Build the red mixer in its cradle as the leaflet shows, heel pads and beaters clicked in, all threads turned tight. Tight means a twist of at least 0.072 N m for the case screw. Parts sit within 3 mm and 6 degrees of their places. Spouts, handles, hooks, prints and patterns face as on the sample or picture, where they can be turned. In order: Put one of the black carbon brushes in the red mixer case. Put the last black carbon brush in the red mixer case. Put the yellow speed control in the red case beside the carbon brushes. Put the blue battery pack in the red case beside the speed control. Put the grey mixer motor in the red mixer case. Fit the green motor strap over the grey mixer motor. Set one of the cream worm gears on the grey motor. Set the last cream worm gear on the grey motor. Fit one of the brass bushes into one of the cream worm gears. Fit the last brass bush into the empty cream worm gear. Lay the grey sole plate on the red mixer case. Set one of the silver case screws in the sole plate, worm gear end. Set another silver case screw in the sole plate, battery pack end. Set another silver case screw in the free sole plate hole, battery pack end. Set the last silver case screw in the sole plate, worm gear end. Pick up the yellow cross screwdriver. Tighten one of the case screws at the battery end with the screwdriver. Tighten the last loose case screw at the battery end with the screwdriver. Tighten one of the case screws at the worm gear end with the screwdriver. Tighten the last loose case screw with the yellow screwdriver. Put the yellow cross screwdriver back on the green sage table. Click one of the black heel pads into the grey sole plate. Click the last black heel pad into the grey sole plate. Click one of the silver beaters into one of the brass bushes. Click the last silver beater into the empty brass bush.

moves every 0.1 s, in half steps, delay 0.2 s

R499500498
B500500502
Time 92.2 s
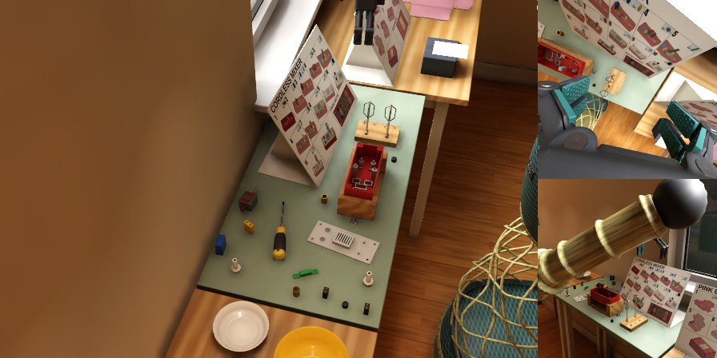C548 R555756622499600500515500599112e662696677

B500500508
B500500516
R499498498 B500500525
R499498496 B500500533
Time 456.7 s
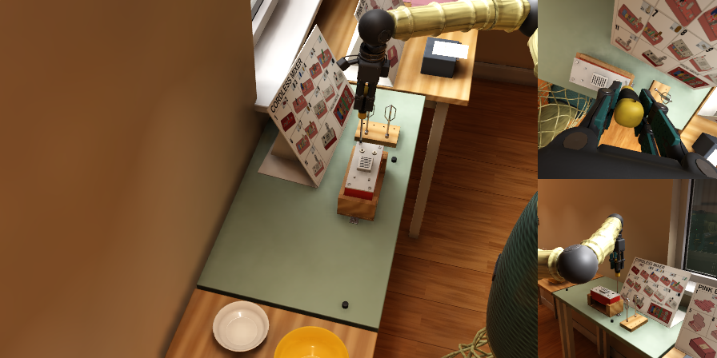C548 R552776573495600503530498596031e667739608

R500506500498602501500e494498500
R499506498500604500500
R497506499500606500500
R499506498500606500500e489498499
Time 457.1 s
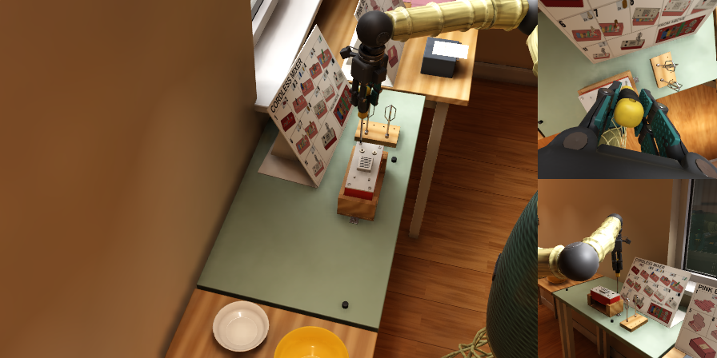C548 R552776573497600506587499550031e665738608

R499506498500606500500
R500506500500604500500
R500506500498572501500
R499506498500532500500
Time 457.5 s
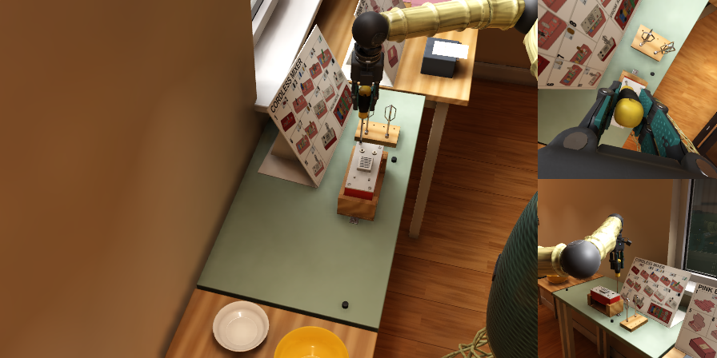C548 R551776573502600506597500475031e662737608

hold
R500506500
hold
R500500500498504501500
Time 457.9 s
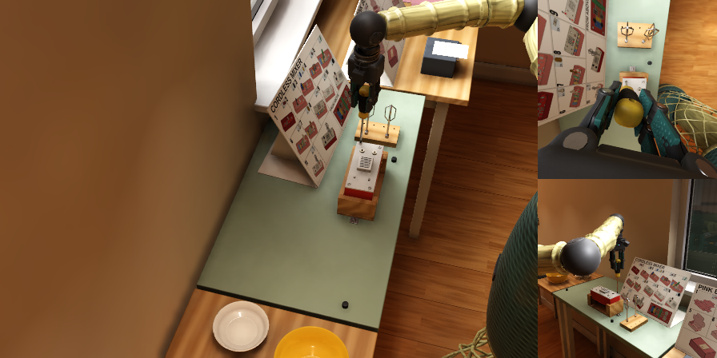C548 R551776573504600505584500446031e662735607

R500492500
R499488498500472500500e503504501
R501490497501428502500e507510502
R501496497500404500500e507510502
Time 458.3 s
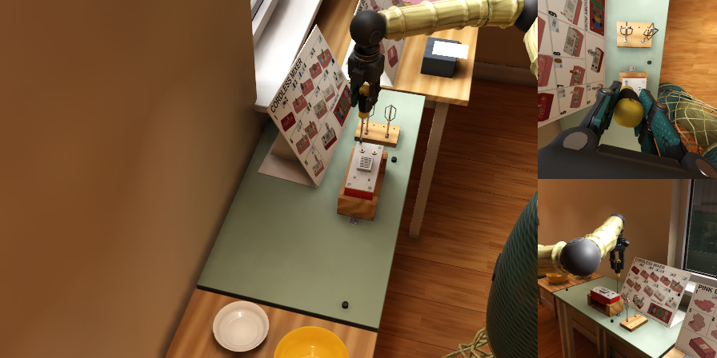C548 R551776573504600504583499445031e662735607

R500500500500398500500
R497500499500398500500
R499498498498398501500e509510501
R501498497498396501500
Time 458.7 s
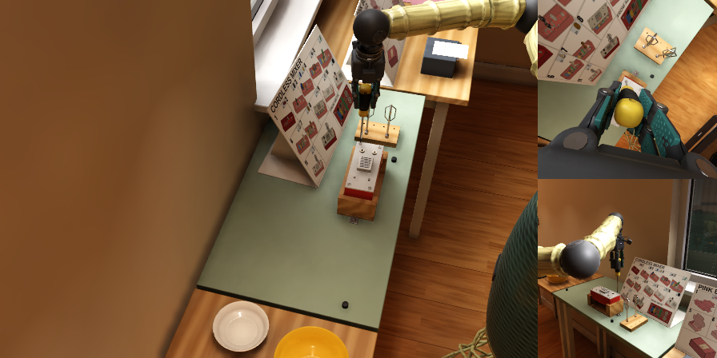C548 R551775574499600506599500514031e664737608

R499500498500396500500
R499500498500398500500e504510501
R499498498500398500500
R499498498500396500500
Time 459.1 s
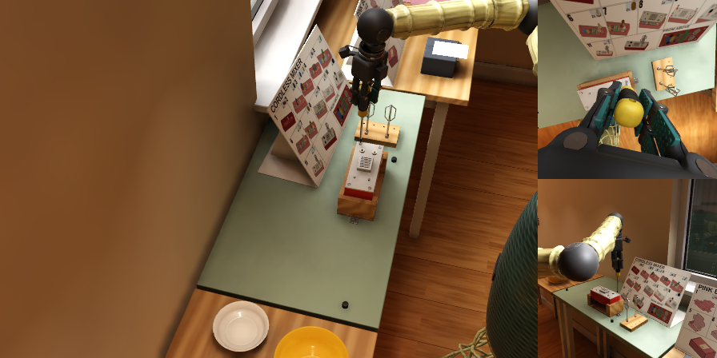C548 R551775573496600504569499573031e666738608

R499498498499396503500e504510501
R501500497498398501500
R502500499500398500500
R499498498501396502500e498506501
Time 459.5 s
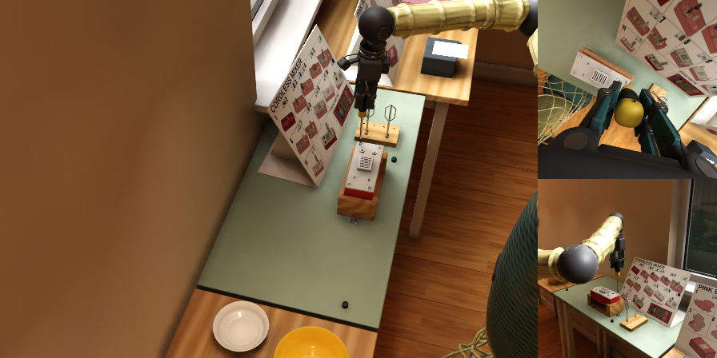C548 R551775573494600501499499600031e667740608

R499498498501396502500
R499500498500398500500
R499498498500398500500e490506501
R497498499500396500500
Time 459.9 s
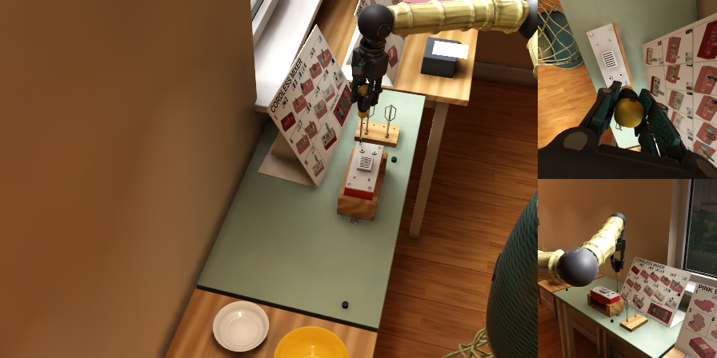C548 R552775573495600497430499571031e667742608

R500500500500396500500
R500498500500398500500
R499498498500398500500e488506502
R499498498500396500500
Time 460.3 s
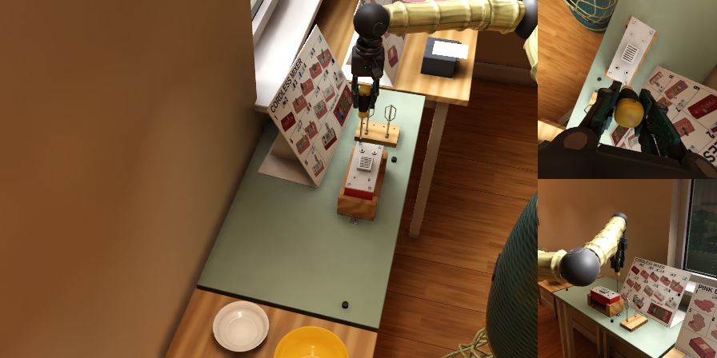C548 R551775574499600495400499502031e665742608

R499500498498396501500
R499498498498398501500e487504500
R501502497500414500500
R500512500500444500500
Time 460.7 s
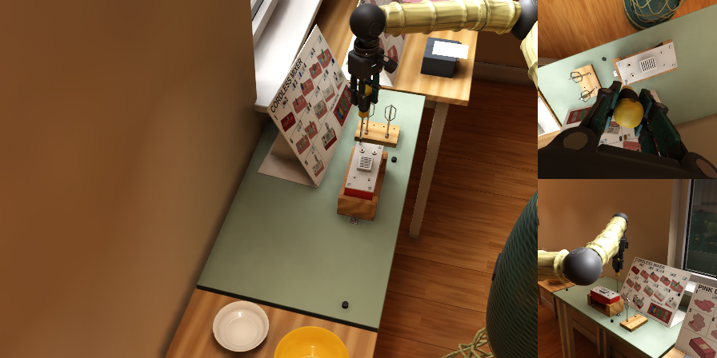C548 R551775574503600496427499432031e662742608

R500512500500494500500
R499508498500554500500
R499508498500592500500e511506501
R499506498500604500500e511508501
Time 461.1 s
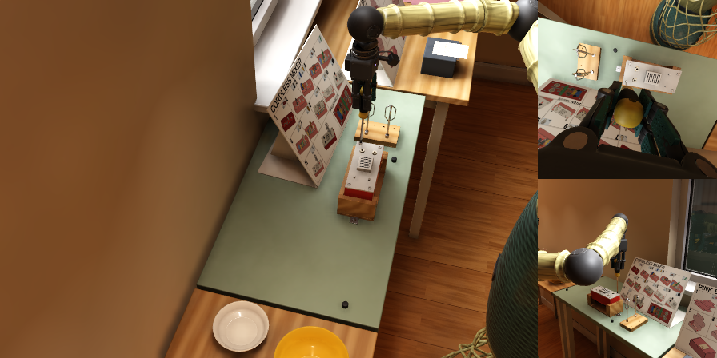C548 R551776574505600497458500409031e661743608

R499506498500606500500
R499506498500608500500
R499506498500608500500e519500500
R499506498500606500500
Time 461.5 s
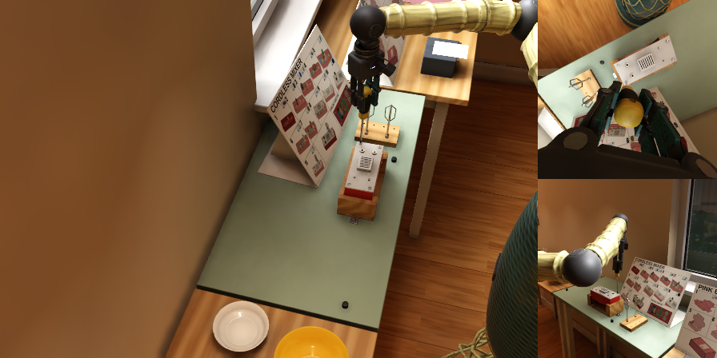C548 R552776574502600495409500458031e663743608

R499506498500604500500e513502500
R499506498500602500500
R499506498500602500500
R499506498500602500500e508498499
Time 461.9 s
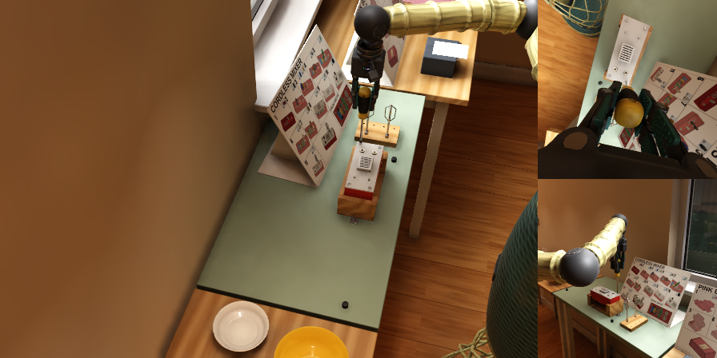C548 R552776573498600495406499534031e666742608

R499506498500602500500
R499506498500604500500e500504500
R499506498500604500500
R499506498500602500500
